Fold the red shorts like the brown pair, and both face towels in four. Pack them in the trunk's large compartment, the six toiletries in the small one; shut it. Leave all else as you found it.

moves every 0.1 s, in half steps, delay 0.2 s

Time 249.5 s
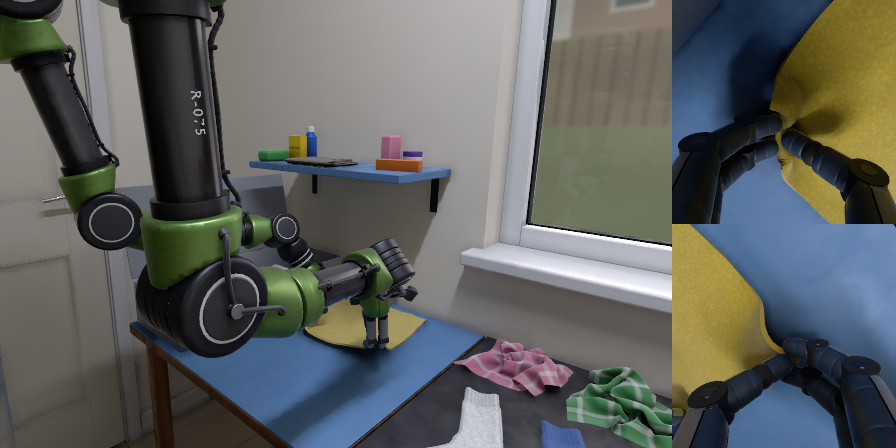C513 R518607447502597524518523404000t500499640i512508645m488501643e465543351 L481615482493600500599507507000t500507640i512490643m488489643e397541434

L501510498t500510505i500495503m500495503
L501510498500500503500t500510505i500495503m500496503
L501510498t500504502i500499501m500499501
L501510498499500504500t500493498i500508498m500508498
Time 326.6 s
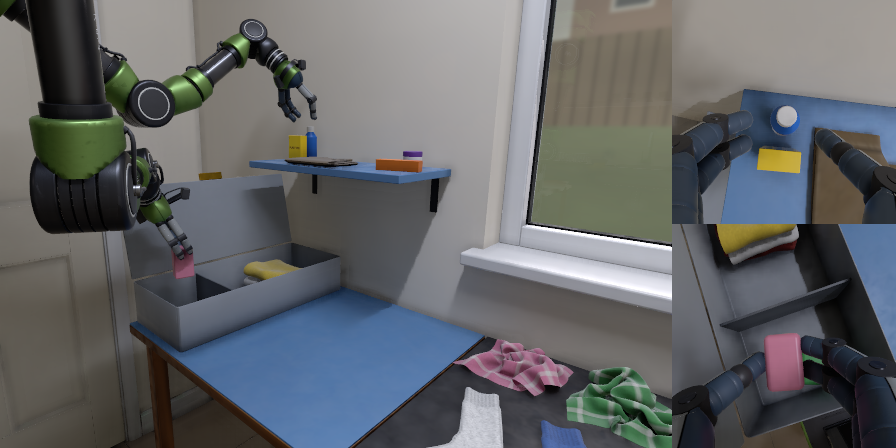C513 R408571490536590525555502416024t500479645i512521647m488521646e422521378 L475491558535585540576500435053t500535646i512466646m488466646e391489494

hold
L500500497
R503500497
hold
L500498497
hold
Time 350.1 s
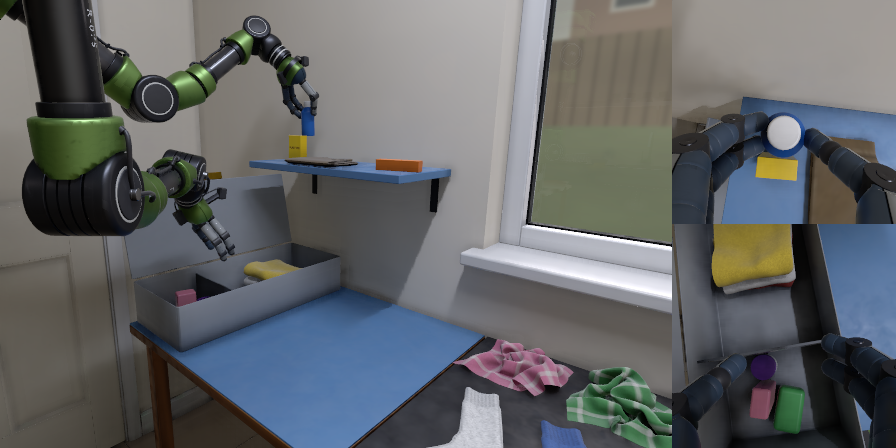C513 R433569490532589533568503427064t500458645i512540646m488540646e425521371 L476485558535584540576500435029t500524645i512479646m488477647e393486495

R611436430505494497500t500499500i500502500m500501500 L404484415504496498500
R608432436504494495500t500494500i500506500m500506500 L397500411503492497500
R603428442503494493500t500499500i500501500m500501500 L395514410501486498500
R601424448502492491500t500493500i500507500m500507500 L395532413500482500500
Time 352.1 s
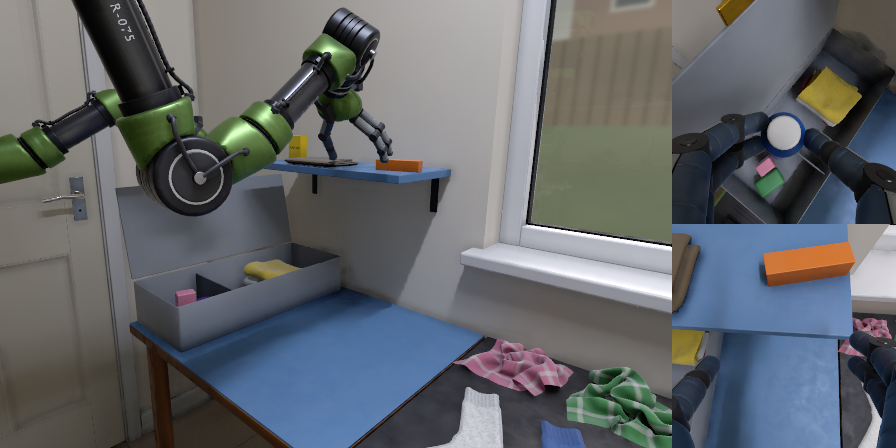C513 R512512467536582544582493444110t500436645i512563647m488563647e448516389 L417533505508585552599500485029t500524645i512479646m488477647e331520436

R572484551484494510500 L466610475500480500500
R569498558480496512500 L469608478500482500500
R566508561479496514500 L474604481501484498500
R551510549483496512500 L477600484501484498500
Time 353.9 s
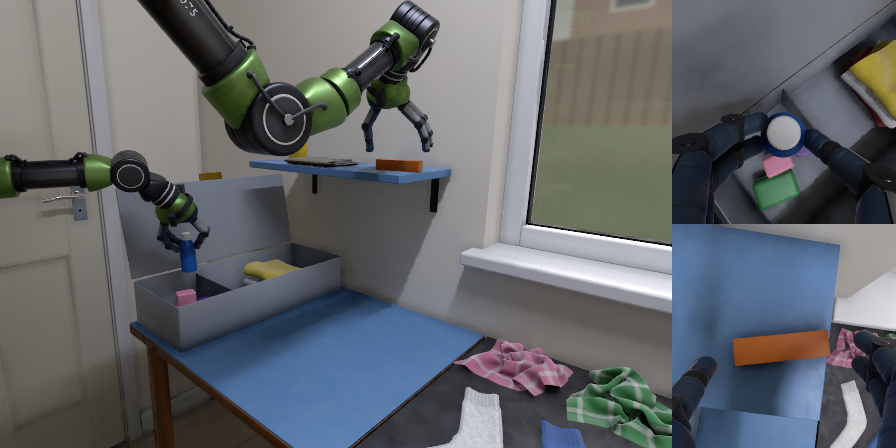C513 R532509482526591532586493450116t500433645i512566647m488566647e473498409 L408571499496585553600500507029t500524645i512479646m488477647e315516430

R501514506493500505500 L491556505
R502516507492500507500 L490566502500500497500
R502518507489500507500i500499500 L493572502
R502520507489500507500t500501500i500500499 L494576501
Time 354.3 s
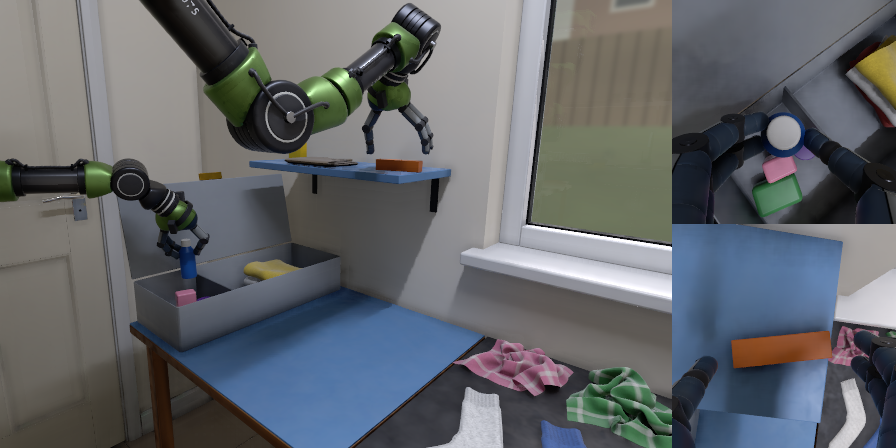C513 R532511483524593529587493450115t500434645i512566647m488565647e474497410 L407578499496585553600500507029t500524645i512479646m488477647e315517430

R502518504491500508500i500499500 L496576499
R502518504492502507500 L497574497
R500516503492500507500 L498570496
R500514503493500505500 L500562497
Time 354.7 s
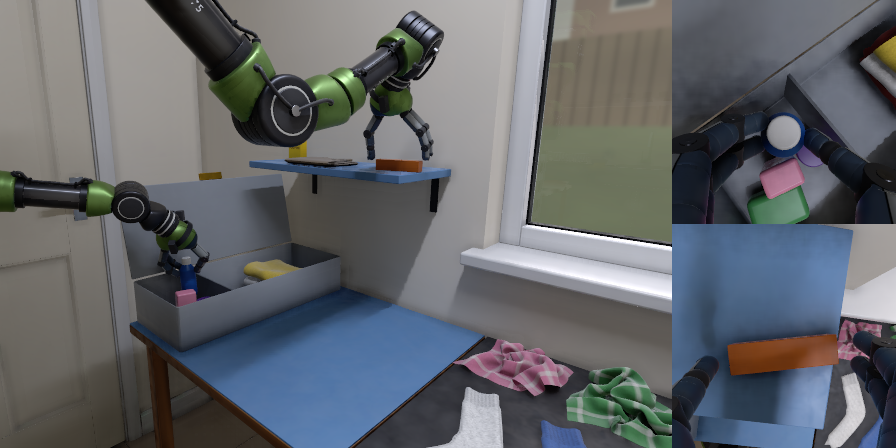C513 R533514484521595524587493451113t500435646i512565646m488565647e475495411 L406589500497585553600499507029t500524645i512479646m488477647e317517430

Rt500499500 L500542497
L498522499
R498500499
hold
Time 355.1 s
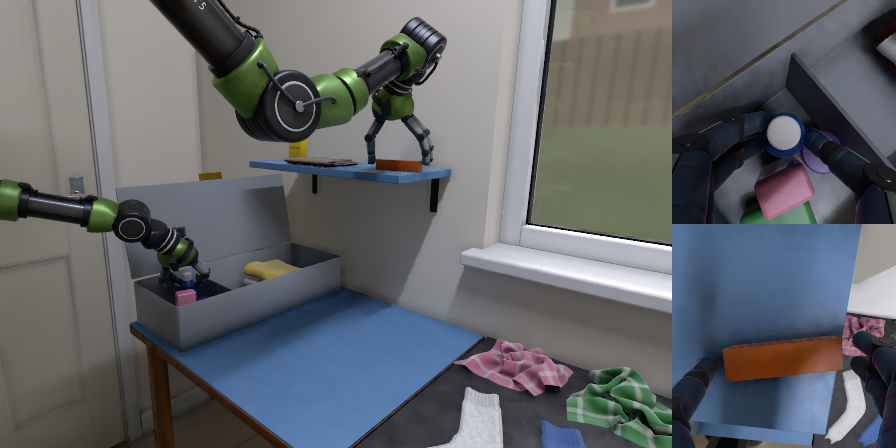C513 R533516484518596521587494451114t500434645i512565647m488565647e476493413 L407598500497585553600499507029t500524645i512479646m488477647e320518432

hold
L498500499
L498504499502500501500
L498506499
L498508499
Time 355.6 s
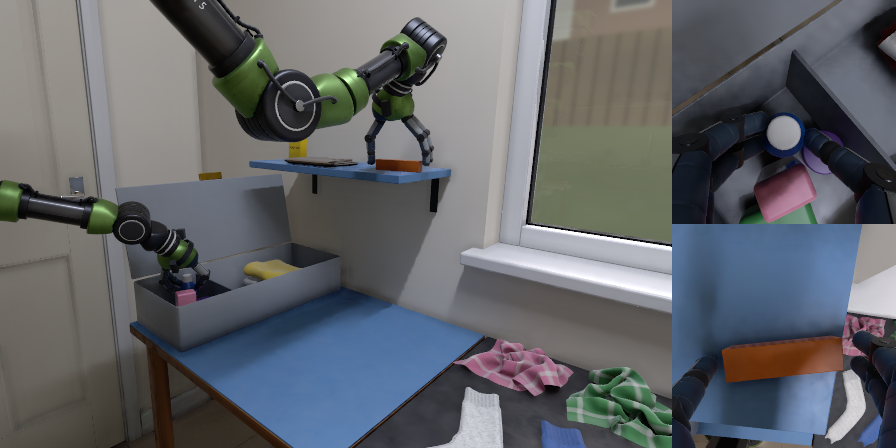C513 R533516484518596521587494451114t500434645i512565647m488565647e476493413 L406599500497585553600499507029t500524645i512479646m488477647e320518432

L498510499
L498510499
L498510499
L498498499
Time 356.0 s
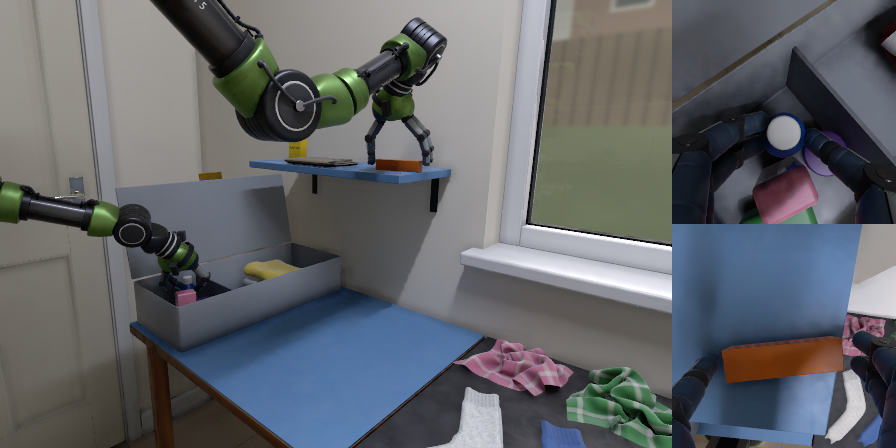C513 R533516484518596521587494451114t500434645i512565647m488565647e476493413 L407600500497584554600500507029t500524645i512479646m488478646e320518432

L497498497
hold
hold
hold
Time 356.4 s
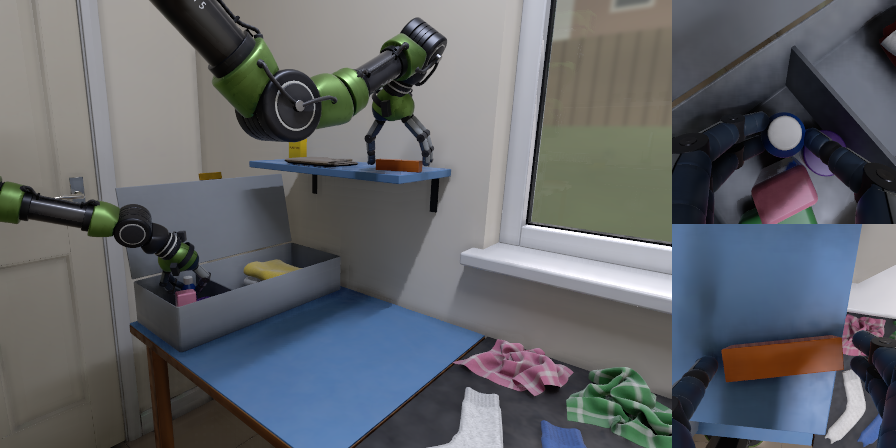C513 R533516484518596521587494451114t500434645i512565647m488565647e476493413 L407600500496584554600500507029t500524645i512479646m488478646e320518432

hold
Rt500504500i500496500m500496500 Lt500489497i500509498m500509498
Rt500505500i500495500m500495500 Lt500496499i500503499m500503499
Rt500505500 Lt500501500i500499500m500499500
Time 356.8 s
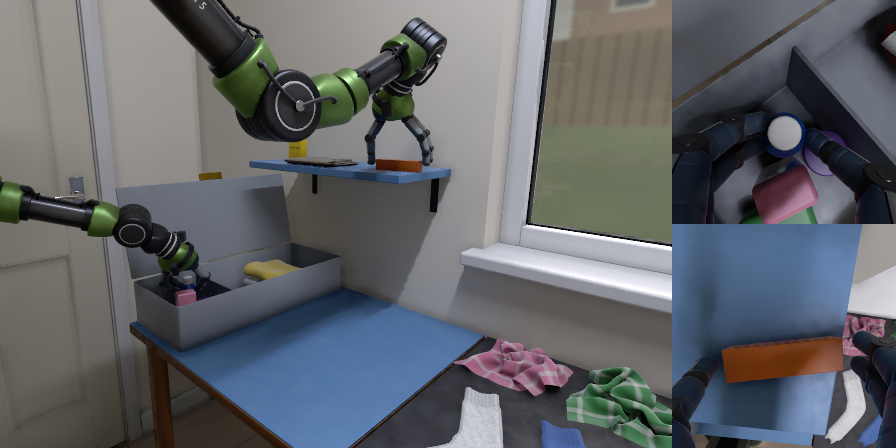C513 R533516484518596521587494451114t500434645i512565647m488565647e476493413 L407600500496584553600500507029t500524645i512479646m488478646e320518432

Rt500505500i500495500m500495500 Lt500502500i500498500m500498500
Rt500505500i500495500m500495500 Lt500503500i500497500m500497500
Rt500505500m500495500 Lt500504500i500496500m500496500
Rt500505500i500495500m500495500 Lt500507500i500492500m500493500
Rt500499500i500495500m500499500
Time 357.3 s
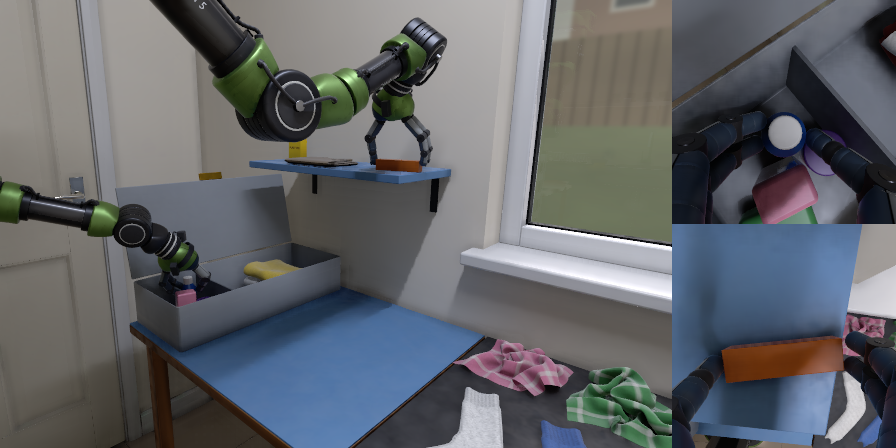C513 R533516484518596521587494451099t500441645i512557647m488557647e476493413 L407600500496584553600500507035t500527645i512476646m488475647e320518432

Rt500503500i500498500m500498500 Lt500503500
Rt500511501i500494501m500493501
Rt500519501i500490501m500488501
Rt500520501i500487501m500485501
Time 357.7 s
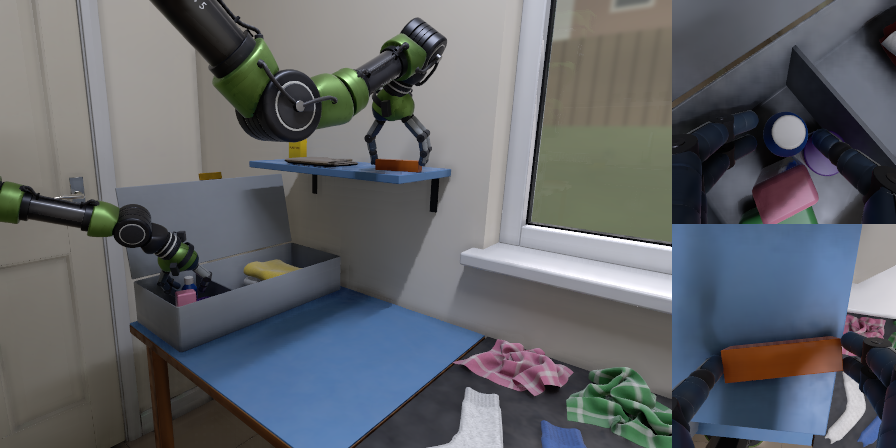C513 R533516484518596521587494451097t500442645i512555646m488556646e476493413 L406600500496584553600500507047t500533645i512469646m488469647e320518432

Rt500519500i500485501m500483501
hold
hold
hold
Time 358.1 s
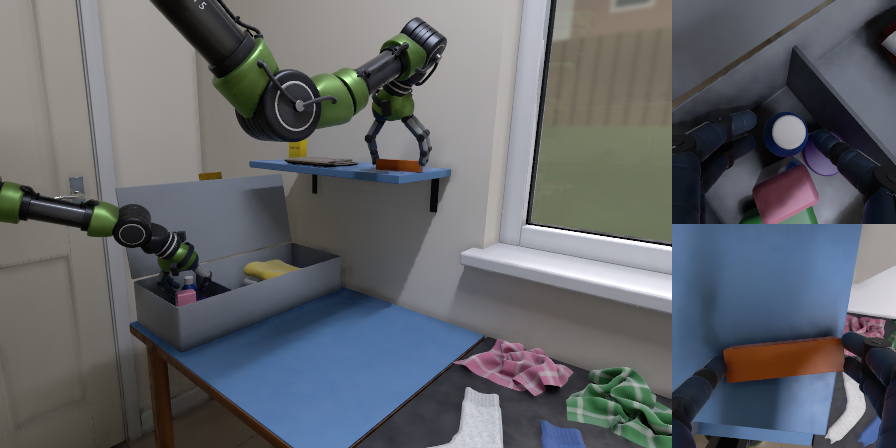C513 R533516484519596521587494451094t500445645i512555647m488557646e476493413 L406600500496584553600500507047t500533645i512469646m488469647e320518432

L498470499
R497496497501500498500 L498440499
R494480495508500493500 L500412497
R489464488516500487500 L503398497
R475456474524500480500 L508388496
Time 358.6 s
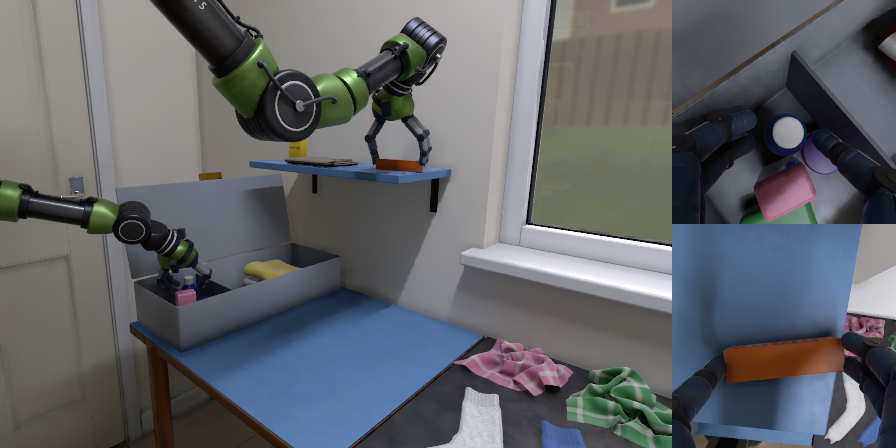C513 R533516484519596521587494451094t500445645i512555647m488557646e476494413 L407595500497584553600500507047t500533645i512469646m488468647e318517431

R459456459527500476500i500494500m500480500 L514382496t500501501i500498501m500499500
R440466444527500476500 L517378498499508502500
R425476434526502477500 L522376502499516502500t500502500i500498500m500498500
R413496435519504482500 L527374509499524502500t500501500
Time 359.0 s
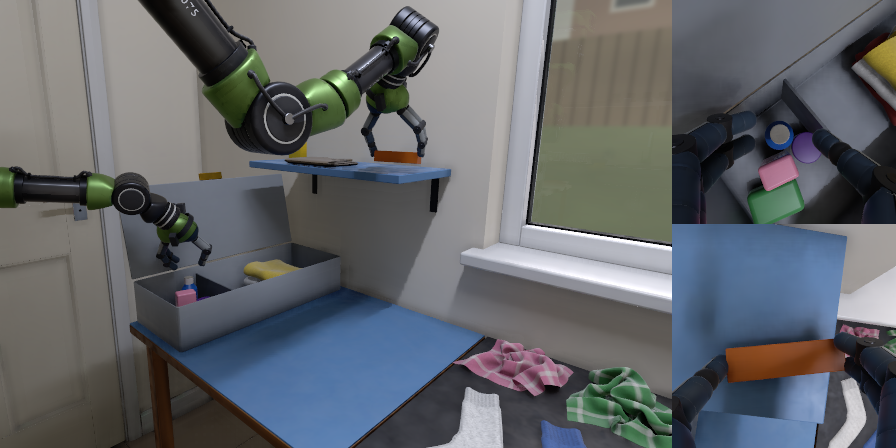C513 R531511482527591531586492450090t500446645i512550647m488558647e472499408 L408580499497584553600499507048t500533645i512469646m488468647e316517430

R404514441513506490500 L533370516499528502500t500502500i500498500m500498500
R397536450509506495500 L538368523497530500500
R389550459507508498500 L543366530497532500500t500502500i500498500m500498500
R384562465503508500500 L548368533497534500500
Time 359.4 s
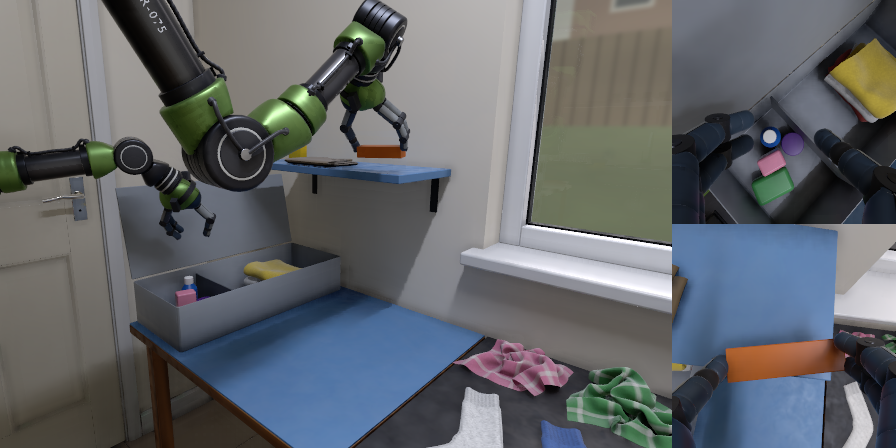C513 R517509471537583541584489447090t500446645i512550647m488558646e455513394 L413558501502585553600500495051t500535646i512466647m488467647e320518430

R383566470500508503500 L552370537500534500500t500502500i500498500m500498500
R385570477496506505500 L554370538500536500500m500498500
R387572481494504508500 L557372541501536498500t500502500i500498500m500498500
R388578486491504511500 L562372545501538498500m500498500
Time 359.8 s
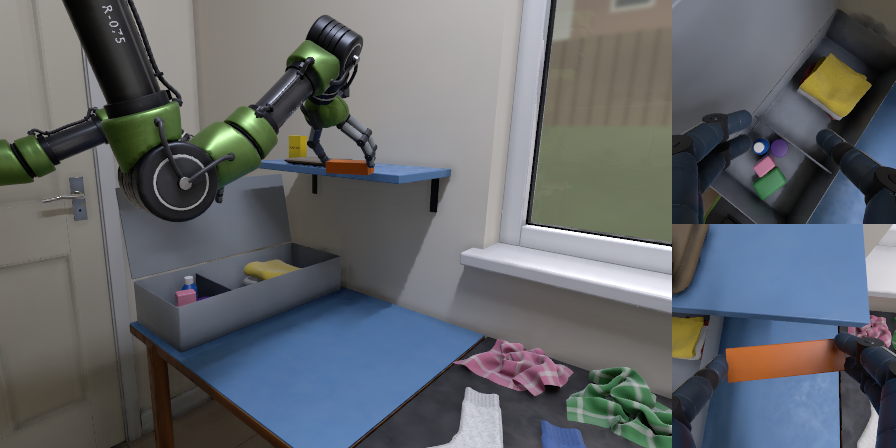C513 R500519465539582541582490443090t500446645i512550647m488558646e438519383 L420538506512586550597500477055t500537646i512465647m488465647e333520437

R389582490490504512500 L566374548503538497500t500502500i500498500m500498500
R389586495490504512500 L571378552503540497500m500498500
R389588498488502511500 L573386556503540497500t500502500i500498500m500498500
R386588501487502513500 L576398559500538497500
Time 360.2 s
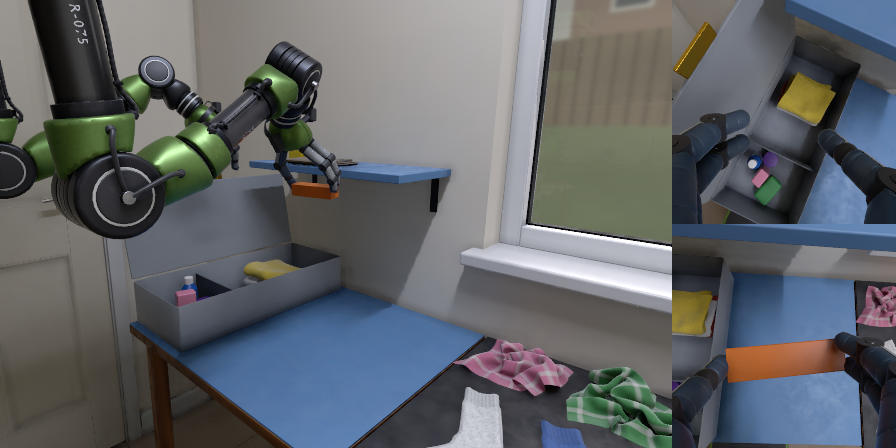C513 R482531463535586536581491442090t500446645i512550647m488558646e426521373 L431518514523585547591499458059t500539646i512463647m488463647e351520451

R387586504488502511500 L577412564498536499500i500498500m500498500
R388582508490504512500 L580426570495528503500t500501500
R389580510490502512500 L581436575491518511500t500501500
R388574515490502512500 L584446581487512516500
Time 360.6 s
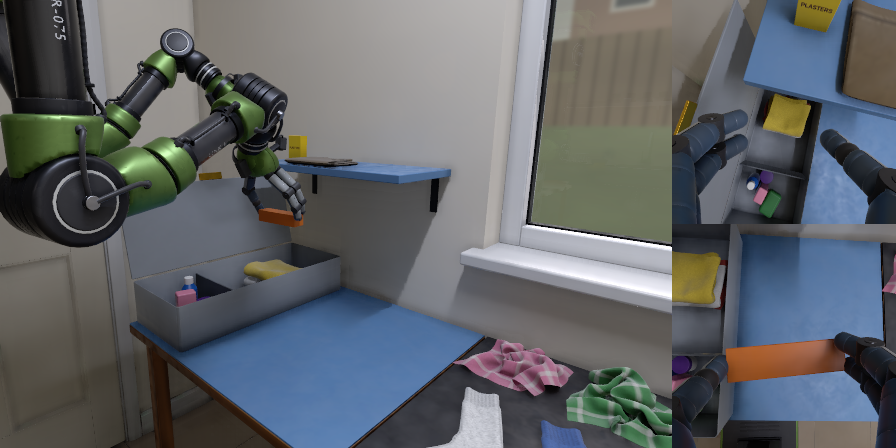C513 R467543463531590530580492441090t500446645i512550647m488558646e422521366 L441504522532585543581499442061t500540646i512461647m488462647e364516464

R388570518490502512500 L586456582486508517500
R387562522491502511500 L581472581483506517500
R387558525491500511500 L576488577482504519500
R389556526491500511500 L570506572481502518500
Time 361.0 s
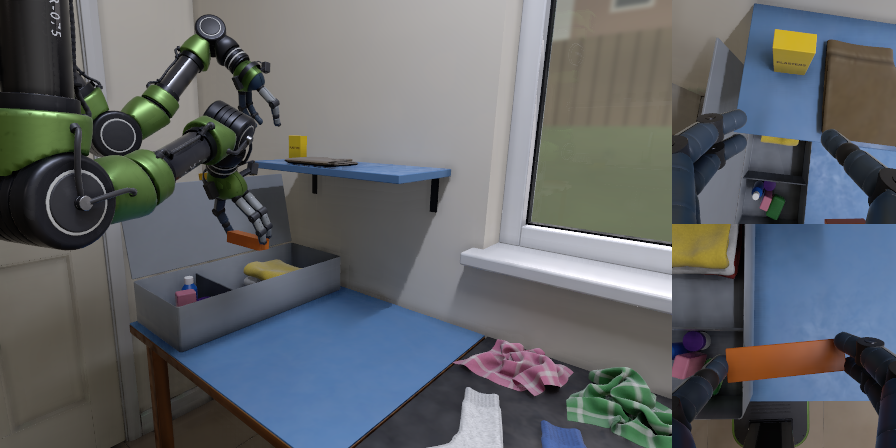C513 R450556464526594524580493440090t500446645i512550647m488558646e421520361 L454495535530589535576500435063t500541646i512461647m488461647e379504481

R392554529491500511500 L564520564481500518500
R396554530491500511500 L545520546487500513500
R399552529491500511500
R405552529492500509500
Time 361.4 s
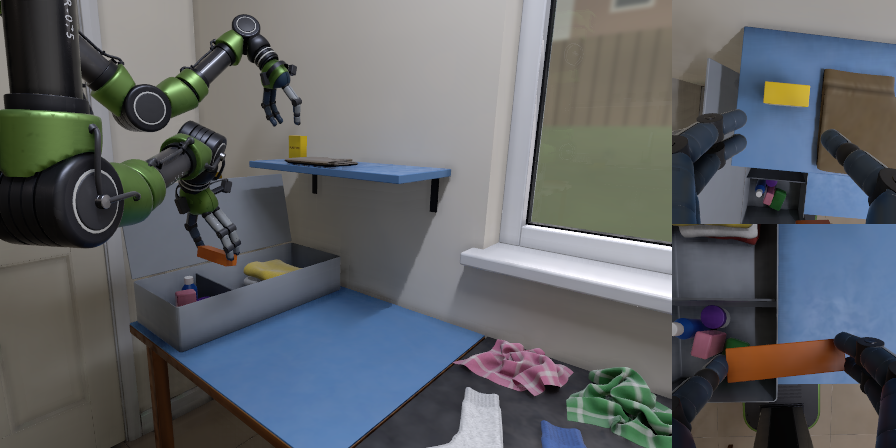C513 R430566469521596518580494440090t500446645i512550647m488558646e424521363 L467496548520595523575500434063t500541646i512461647m488461647e392487495

R411550528 L501502498500500500500
R415550526
R424546524500500503500
R448534517
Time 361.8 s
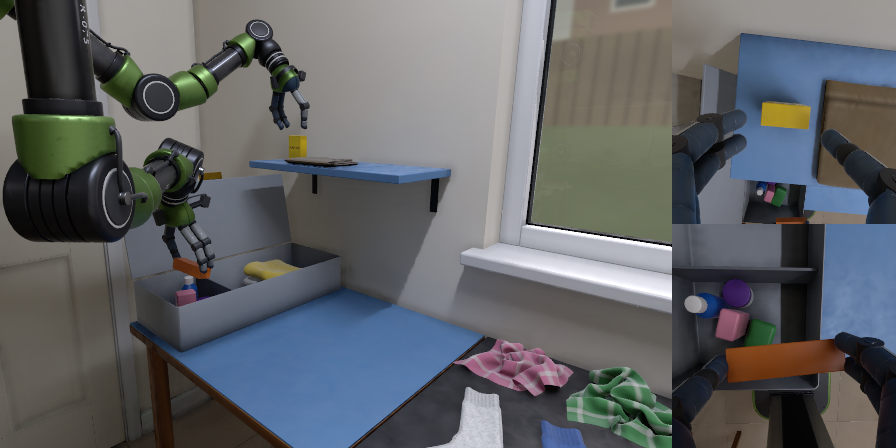C513 R416575473517598514580495440090t500446645i512550647m488558646e425521369 L469497550518596521575501433063t500541646i512461647m488461647e393485496

R470518509
hold
hold
hold
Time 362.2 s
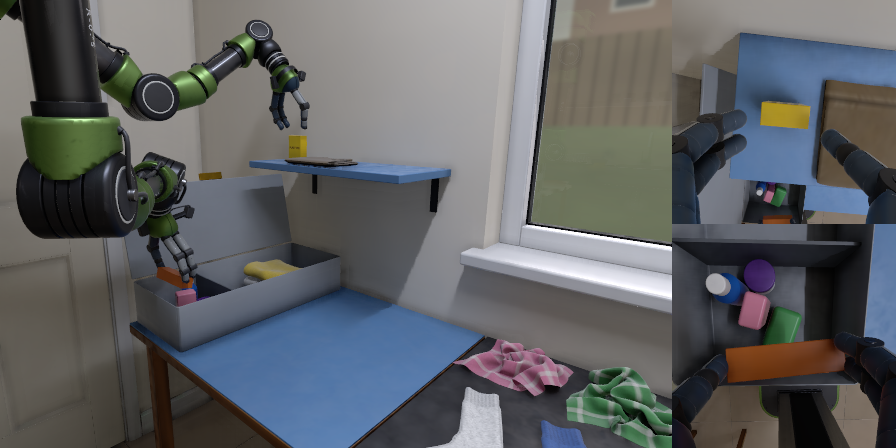C513 R408580476516598514580495440090t500446645i512550647m488558646e424521372 L469497550518596521575501433063t500541646i512461647m488461647e393485496

hold
hold
hold
R501500498
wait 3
R500516497
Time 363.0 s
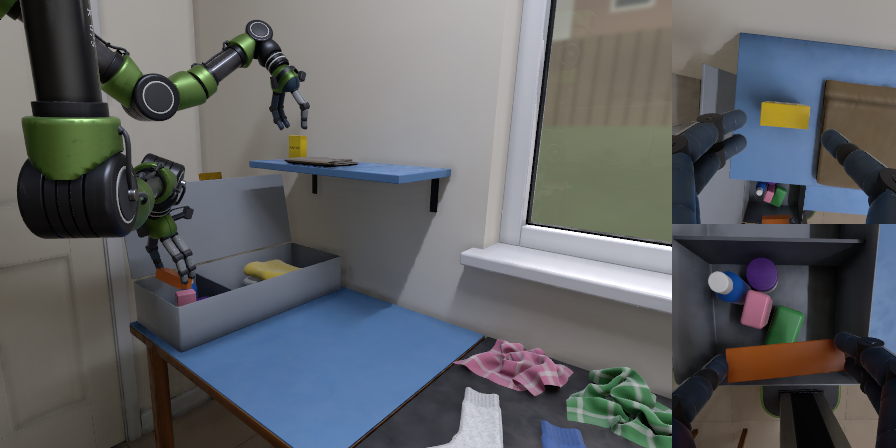C513 R407580476516598514580495440090t500446645i512550647m488558646e424521372 L469497550518596521575501433063t500541646i512461647m488461647e393485496

R500532497
R500550497
R498558499
R498564499
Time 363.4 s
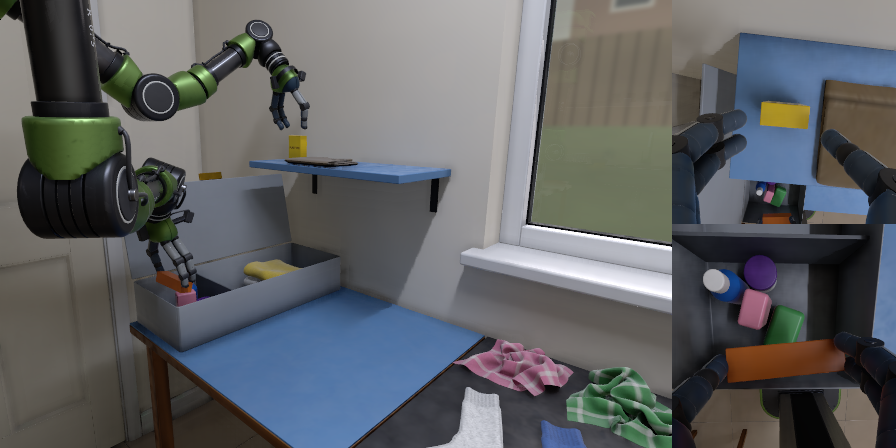C513 R407584476516598514580495440090t500446645i512550647m488558646e424521372 L469497550518596521575501433063t500541646i512461647m488461647e393485496

R498566499500502500500
R500562497
R500556497
R498538496
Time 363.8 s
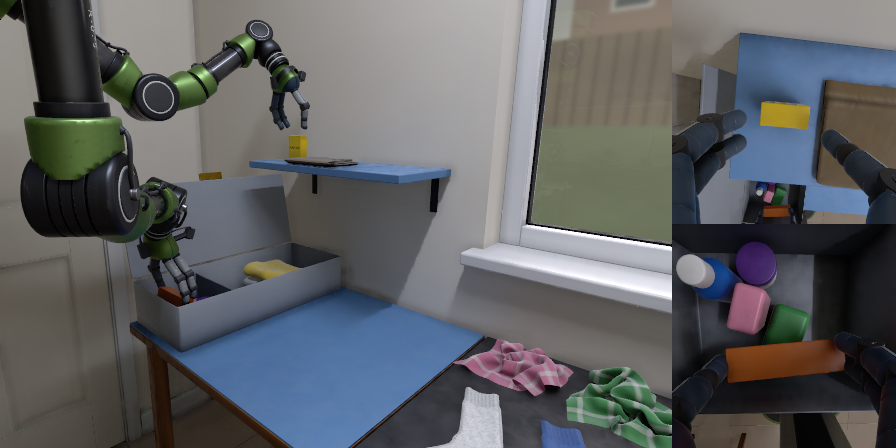C513 R407595476516598513579495439090t500446645i512550647m488558646e424521374 L469497550518596521575501433063t500541646i512461647m488461647e393485496

hold
hold
hold
R500500497
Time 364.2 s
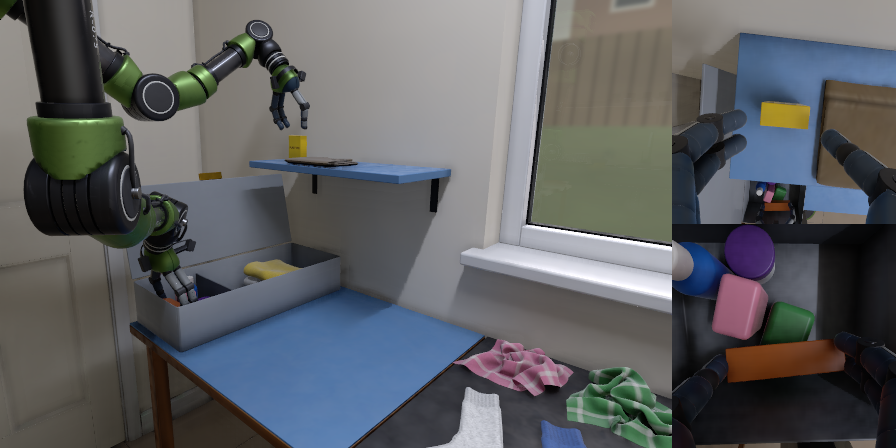C513 R407599476516598513579495439090t500446645i512550647m488558646e424521375 L469497550518596521575501433063t500541646i512461647m488461647e393485496

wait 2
R500504500
R500508500500498500500
R500510500
R498510499
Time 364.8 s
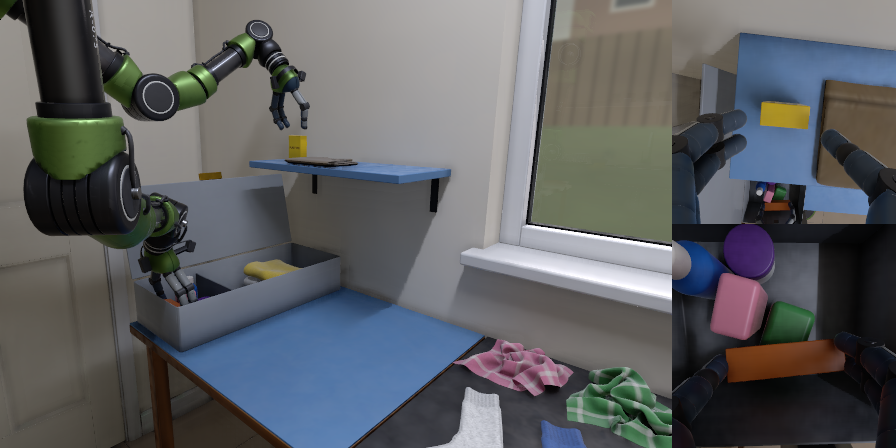C513 R407600476516598513579495439090t500446645i512550647m488558646e424521375 L469497550518596521575501433063t500541646i512461647m488461647e393485496

R498510499
R498510499
R500498497
R500498497m500479501
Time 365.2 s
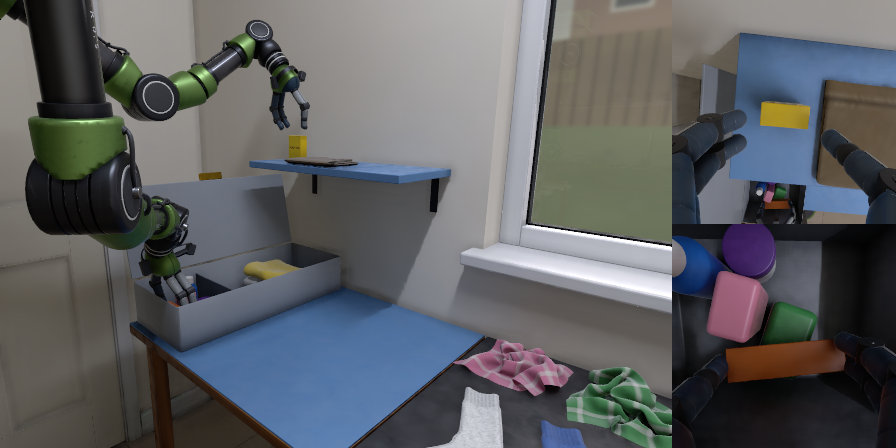C513 R407602476516598514580495440090t500446645i512550647m488558646e424521376 L469497550518596521575501433063t500541646i512461647m488461647e393485496

hold
hold
hold
hold
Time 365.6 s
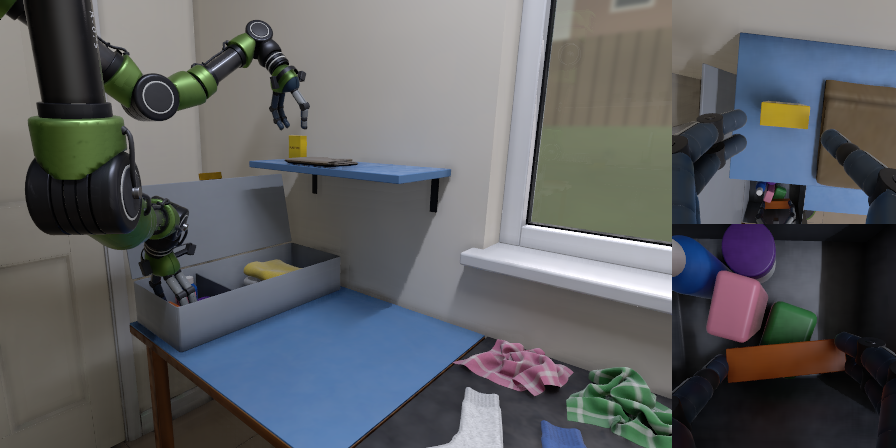C513 R407602476516598514580495440090t500446645i512550647m488558646e424521376 L469497550518596521575501433063t500541646i512461647m488461647e393485496

Rt500515500i500494500m500481501
Rt500507500i500497500m500491501
Rt500499500i500501500m500501500
Rt500498500i500502500m500502500
Rt500497500i500504500m500503500
Rt500496500i500505500m500503500
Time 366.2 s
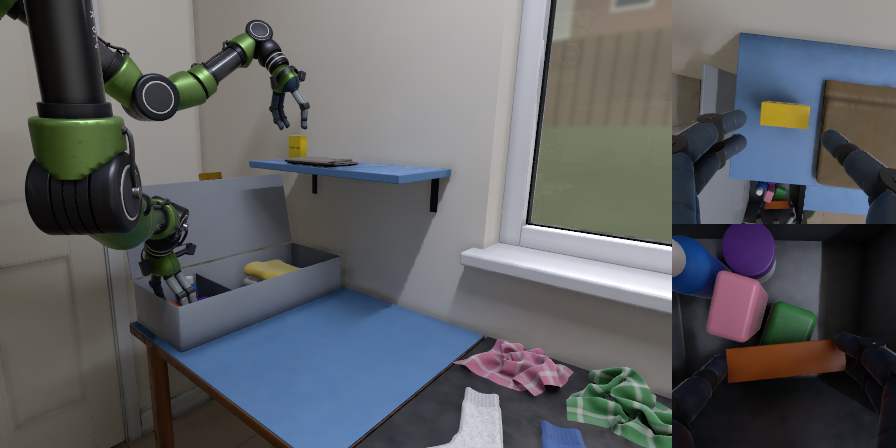C513 R407601476516598514580495440093t500445645i512551647m488560646e424521376 L469497550518596521575501433063t500541646i512461647m488461647e393485496

Rt500491500i500512500m500507500
Rt500493500i500511500m500504500
Ri500507500m500501500
Rm500497500
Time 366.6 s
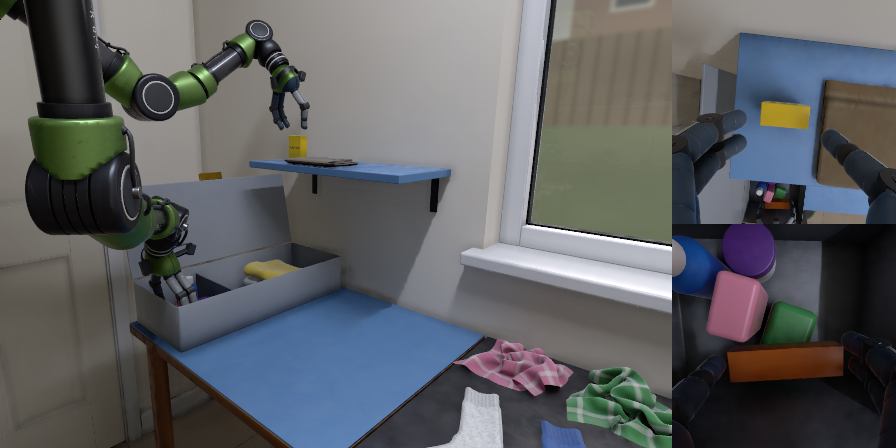C513 R407602476516598514580495440108t500438645i512561647m488566646e424521376 L469497550518596521575501433063t500541646i512461647m488461647e393485496

hold
R498480499
R498456499
R498430499
R500412497
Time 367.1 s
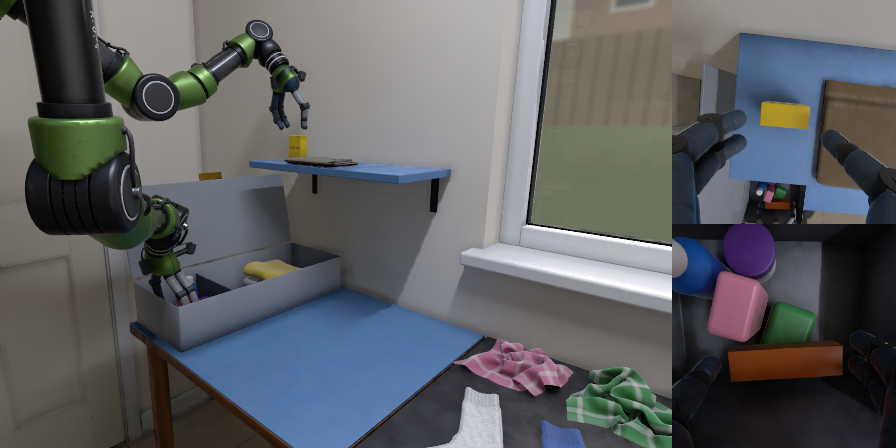C513 R407599476516598514580495440109t500436645i512563647m488563646e424521375 L469497550518596521575501433063t500541646i512461647m488461647e393485496

R500406497
R500406497
R508418493503500497500
R517432485504498495500
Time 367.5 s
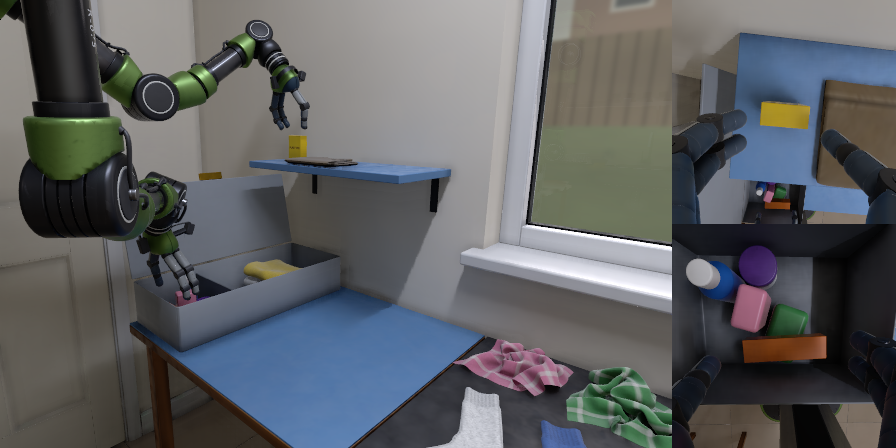C513 R407587476516598514580496440109t500436645i512563647m488563646e424521373 L469497550518596521575501433063t500541646i512461647m488461647e393485496

R538446469508496493500 L500498500503500497500
R559456452508496493500 L503500503507500495500
R583462436511496493500 L506502505510500490500
R601466422509496492500 L509504505514500489500
